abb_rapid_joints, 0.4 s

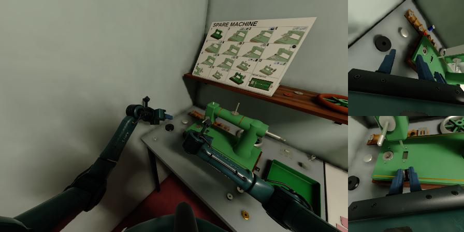R joints 39 15 -58 99 -15 -97 -104, 556 -116 901, 75 -36 -56, -43 -90 -1, 15. L joints 37 11 -19 86 -139 68 14, 634 85 946, 60 -53 -59, -30 -84 46, 47. Torso joints 402. Base. Head 4 36. Camera 116 6 1345, 80 6 -59, 7 -100 0
T_ROB_R: MoveAbsJ [39.2,15.0,-58.0,98.6,-14.8,-96.7,-104.3], vmax, fine, tool0;
T_ROB_R: g_MoveTo 14.6;
T_ROB_L: MoveAbsJ [37.1,11.2,-18.8,86.4,-138.6,67.6,14.0], vmax, fine, tool0;
T_ROB_L: g_MoveTo 46.7;
Set_torso [401.8];
Set_base [0.0,0.0,0.0];
Set_head [4.1,36.3];

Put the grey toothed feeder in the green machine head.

T_ROB_R: MoveAbsJ [44.9,6.9,-55.2,79.7,-17.1,-97.1,-98.7], vmax, fine, tool0;
T_ROB_R: g_MoveTo 6.7;
